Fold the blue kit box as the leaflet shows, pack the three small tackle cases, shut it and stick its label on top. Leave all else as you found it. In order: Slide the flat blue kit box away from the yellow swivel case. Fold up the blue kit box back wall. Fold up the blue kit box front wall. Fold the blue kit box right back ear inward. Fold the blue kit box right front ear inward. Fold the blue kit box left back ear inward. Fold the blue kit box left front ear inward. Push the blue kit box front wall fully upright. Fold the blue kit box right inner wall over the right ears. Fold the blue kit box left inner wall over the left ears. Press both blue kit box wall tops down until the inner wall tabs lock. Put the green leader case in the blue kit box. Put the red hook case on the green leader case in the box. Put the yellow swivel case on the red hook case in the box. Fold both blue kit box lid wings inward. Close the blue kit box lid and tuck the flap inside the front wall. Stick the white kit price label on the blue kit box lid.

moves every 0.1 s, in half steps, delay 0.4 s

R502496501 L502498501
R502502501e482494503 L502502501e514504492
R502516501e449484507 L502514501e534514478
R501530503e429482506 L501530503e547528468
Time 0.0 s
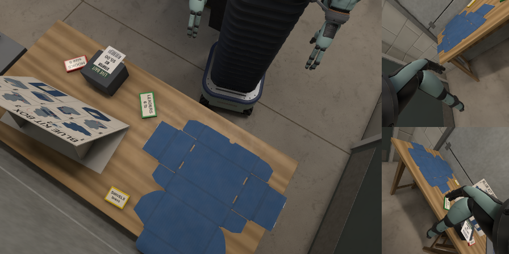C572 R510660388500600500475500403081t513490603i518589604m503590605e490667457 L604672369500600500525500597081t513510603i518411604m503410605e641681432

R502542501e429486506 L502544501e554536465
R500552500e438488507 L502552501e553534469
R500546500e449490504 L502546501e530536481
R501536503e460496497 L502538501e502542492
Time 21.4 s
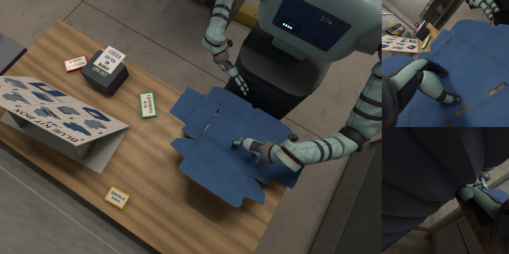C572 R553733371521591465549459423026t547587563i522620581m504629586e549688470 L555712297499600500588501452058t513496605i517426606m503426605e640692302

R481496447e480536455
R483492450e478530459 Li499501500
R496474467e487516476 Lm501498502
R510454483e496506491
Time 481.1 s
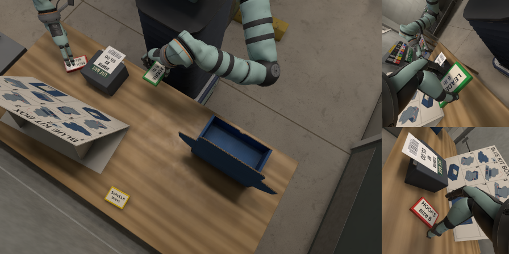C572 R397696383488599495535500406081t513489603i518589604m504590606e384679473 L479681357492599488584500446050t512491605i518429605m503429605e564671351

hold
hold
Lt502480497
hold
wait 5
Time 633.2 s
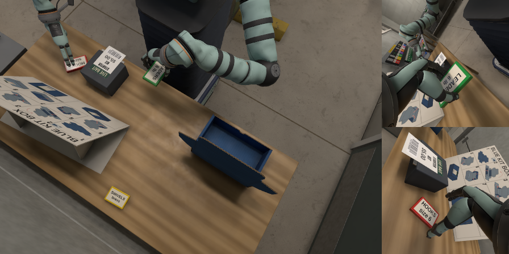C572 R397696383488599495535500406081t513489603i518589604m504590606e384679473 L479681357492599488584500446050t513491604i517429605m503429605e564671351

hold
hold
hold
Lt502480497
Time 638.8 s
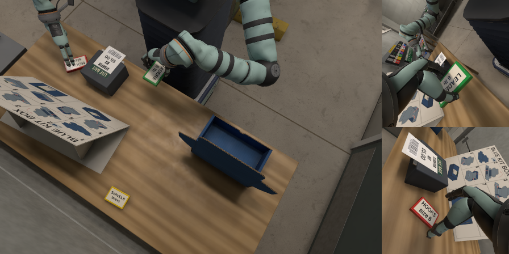C572 R397696383488599495535500406081t513489603i518589604m504590606e384679473 L479681357492599488584500446050t513491604i518429605m504429605e564671351

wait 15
Lt502480497
hold
hold
hold
hold
hold
hold
hold
hold
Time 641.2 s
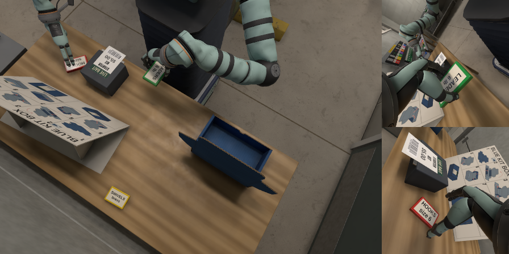C572 R397696383488599495535500406081t513489603i518589604m504590606e384679473 L479681357492599488584500446050t513491604i518429605m504429605e564671351

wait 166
Lt500480497
hold
hold
hold
hold
hold
hold
hold
hold
hold
hold
hold
hold
hold
hold
hold
Lt502480497
hold
hold
hold
hold
hold
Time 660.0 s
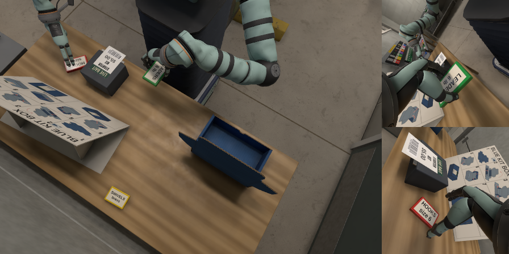C572 R397696383488599495535500406081t513489603i518589604m504590606e384679473 L479681357492599488584500446050t513491604i518429605m504429605e564671351

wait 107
Lt503480497
hold
hold
hold
hold
hold
hold
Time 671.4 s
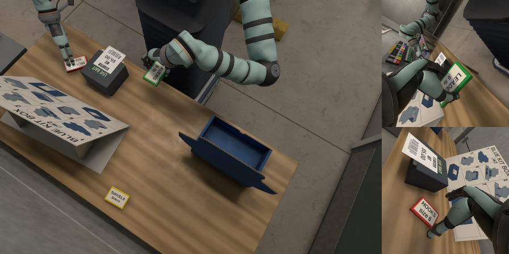C572 R397696383488599495535500406081t513489603i518589604m504590606e384679473 L479681357492599488584500446050t514491605i518429605m504429605e564671351

Lt500480497
hold
hold
hold
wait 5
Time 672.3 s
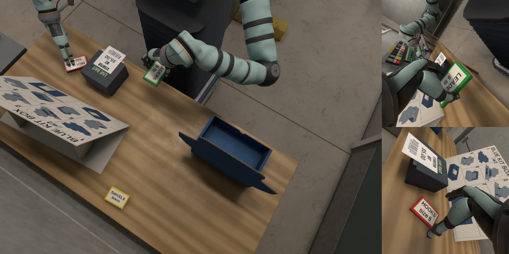C572 R397696383488599495535500406081t513489603i518589604m504590606e384679473 L479681357492599488584500446050t514491605i518429605m504429605e564671351

Lt499480497
hold
hold
hold
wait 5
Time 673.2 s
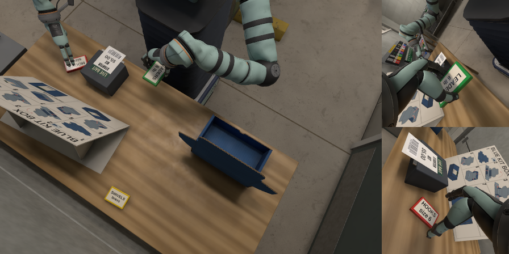C572 R397696383488599495535500406081t513489603i518589604m504590606e384679473 L479681357492599488584500446050t512491604i518429605m504429605e564671351

hold
hold
hold
hold
hold
hold
hold
hold
hold
hold
hold
hold
hold
hold
Lt502480497
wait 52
Lt500480497
hold
hold
hold
hold
hold
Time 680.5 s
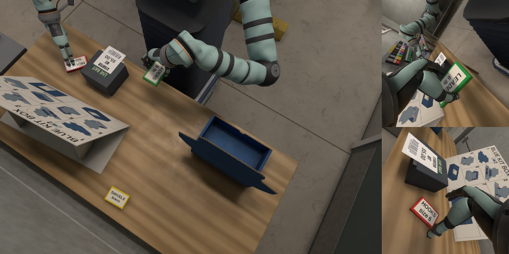C572 R397696383488599495535500406081t513489603i518589604m504590606e384679473 L479681357492599488584500446050t513491604i518429605m504429605e564671351

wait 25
Lt502480497
hold
hold
hold
hold
hold
hold
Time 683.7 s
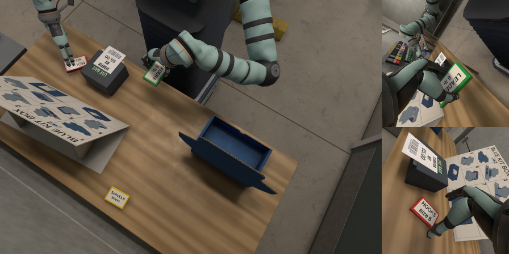C572 R397696383488599495535500406081t513489603i518589604m504590606e384679473 L479681357492599488584500446050t513491604i518429605m504429605e564671351

hold
hold
hold
hold
hold
hold
hold
hold
hold
hold
hold
hold
hold
hold
hold
hold
hold
hold
hold
hold
hold
hold
hold
hold
hold
hold
hold
hold
hold
hold
Lt500480497
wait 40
Lt502480497m500507500
hold
hold
hold
hold
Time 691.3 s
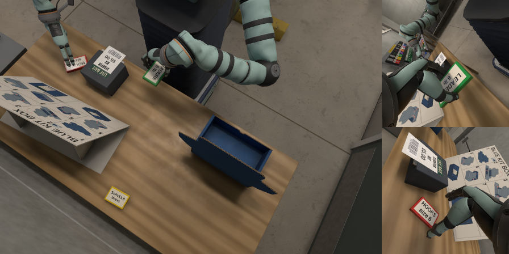C572 R397696383488599495535500406081t513489603i518589604m504590606e384679473 L479681357492599488584500446050t513491604i518429605m504429605e564671351

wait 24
Lt500480497m500507499
hold
hold
hold
hold
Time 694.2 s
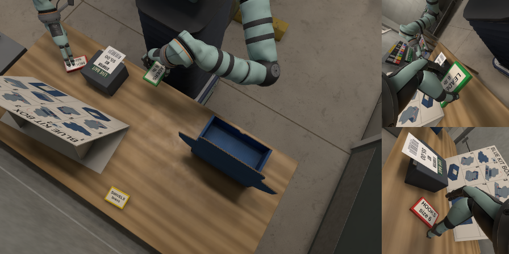C572 R397696383488599495535500406081t513489603i518589604m504590606e384679473 L479681357492599488584500446050t513491604i518429605m503429606e564671351

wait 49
Lt502480497m500508498
hold
hold
hold
hold
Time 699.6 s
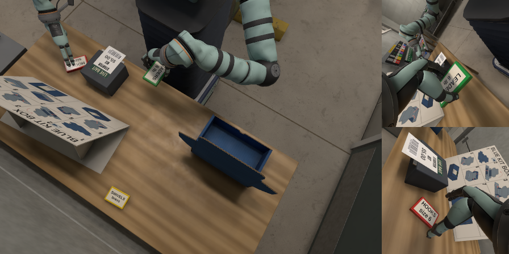C572 R397696383488599495535500406081t513489603i518589604m504590606e384679473 L479681357492599488584500446050t513491604i518429605m503429606e564671351

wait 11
Lt500480497m501507499
hold
hold
hold
hold
hold
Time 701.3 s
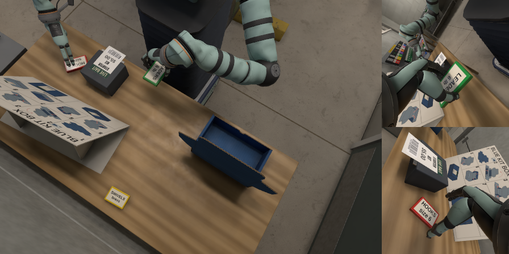C572 R397696383488599495535500406081t513489603i518589604m504590606e384679473 L479681357492599488584500446050t513491605i518429605m504429605e564671351

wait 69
Lt502480497m499507499
hold
hold
hold
hold
hold
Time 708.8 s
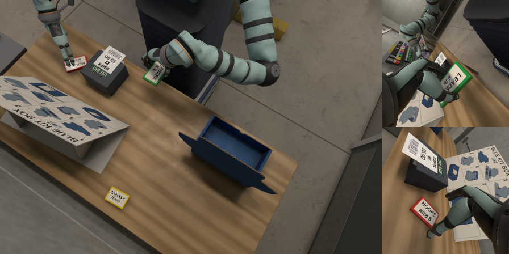C572 R397696383488599495535500406081t513489603i518589604m504590606e384679473 L479681357492599488584500446050t513491604i518429605m504429605e564671351

hold
hold
Lt500480497
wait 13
Lt499480497
hold
hold
hold
hold
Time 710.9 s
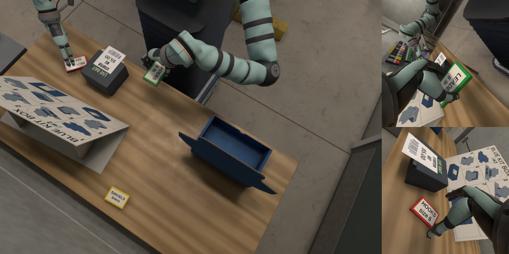C572 R397696383488599495535500406081t513489603i518589604m504590606e384679473 L479681357492599488584500446050t513491604i518429605m503429605e564671351

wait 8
Lt502480497
hold
hold
hold
hold
